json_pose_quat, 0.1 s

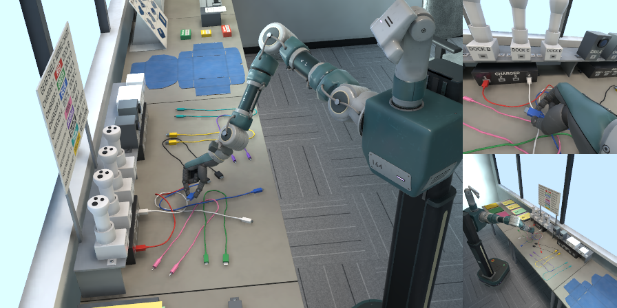R 398 -495 85, 42 25 -87, 51 -86 0, 5, tips 17 32 125, 16 59 126, 6 45 62, -10 43 56, -22 42 51. Base. Camera 1038 721 1168, -45 -69 -57, -82 58 -5
{"arm": {"position": [0.398, -0.495, 0.085], "rotation": [0.067, -0.933, -0.256, -0.243], "gripper": 0.005, "thumb": [0.017, 0.032, 0.125], "index": [0.016, 0.059, 0.126], "middle": [0.006, 0.045, 0.062], "ring": [-0.010, 0.043, 0.056], "little": [-0.022, 0.042, 0.051]}, "base": [0.000, 0.000, 0.000]}

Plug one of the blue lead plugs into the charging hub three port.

{"arm": {"position": [0.424, -0.495, 0.077], "rotation": [0.035, -0.958, -0.132, -0.250], "gripper": 0.000, "thumb": [0.018, 0.043, 0.122], "index": [0.018, 0.048, 0.123], "middle": [0.006, 0.045, 0.063], "little": [-0.021, 0.041, 0.051]}}
